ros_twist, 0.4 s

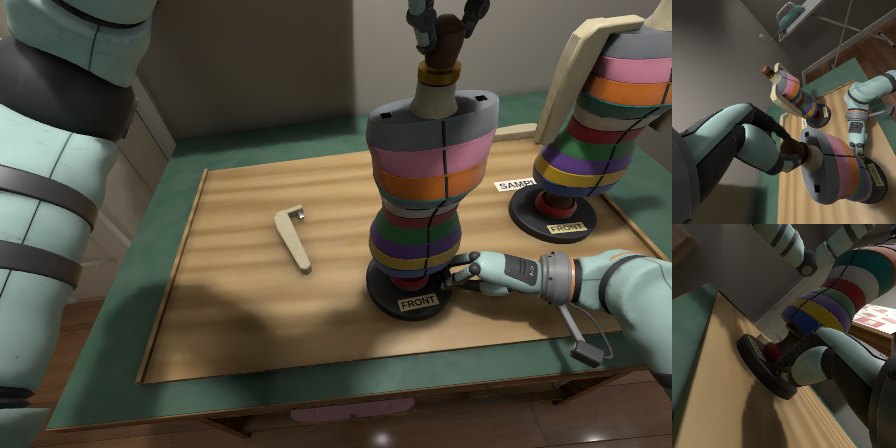R 496 -22 32, 5 65 -75, 4 75 66, 0, tips 10 42 102, 18 40 105, 2 45 107. L 496 32 363, 2 -1 -100, -76 64 -2, 13, tips 12 -22 104, 14 -57 106, 5 -37 59. Base. Head 18 31. Camera 241 27 443, 60 27 -75, 30 -95 -10

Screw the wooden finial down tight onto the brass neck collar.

right_twist: {linear: {x: 0.000, y: 0.000, z: 0.000}, angular: {x: 0.00, y: 0.00, z: 0.00}}
right_gripper: {position: 0.000}
right_thumb: {thumb_x: 0.000, thumb_y: 0.000, thumb_z: 0.000}
right_index: {index_x: 0.000, index_y: 0.000, index_z: 0.000}
right_middle: {middle_x: 0.000, middle_y: 0.000, middle_z: 0.000}
left_twist: {linear: {x: 0.000, y: 0.000, z: 0.000}, angular: {x: 0.00, y: 0.00, z: 0.00}}
left_gripper: {position: 0.000}
left_thumb: {thumb_x: -0.014, thumb_y: -0.011, thumb_z: 0.003}
left_index: {index_x: 0.013, index_y: 0.008, index_z: 0.001}
left_middle: {middle_x: 0.000, middle_y: 0.000, middle_z: 0.000}
cmd_vel: {linear: {x: 0.000, y: 0.000}, angular: {z: 0.000}}
head: {pan: 0.00, tilt: 0.00}
